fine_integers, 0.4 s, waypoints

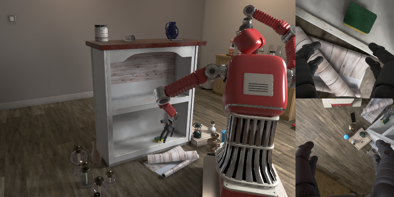R 470 28 917, 0 0 -100, 0 100 0, 126, tips 18 -74 147, 18 74 147, -18 74 147, -18 -74 147. L 386 551 151, 14 24 -96, 93 -35 5, 101, tips 18 58 147, 18 -59 147, -18 -59 146, -18 58 147. Camera -1359 294 1082, 92 22 -32, 24 -97 1
47048,2790,91703,-11,-31393,4,12610,1842,-7383,14668,1842,7364,14674,-1842,7365,14673,-1842,-7365,14673,38630,55106,15085,-24599,-17156,-3910,10069,1842,5805,14685,1842,-5864,14656,-1842,-5854,14622,-1842,5776,14655

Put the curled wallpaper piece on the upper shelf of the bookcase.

47037,2796,91711,-10,-31396,-1,12610,1842,-7381,14669,1842,7362,14675,-1842,7362,14674,-1842,-7362,14675,31495,49870,13832,-21341,-22444,-1376,10077,1842,5808,14683,1842,-5830,14661,-1842,-5817,14627,-1842,5813,14650
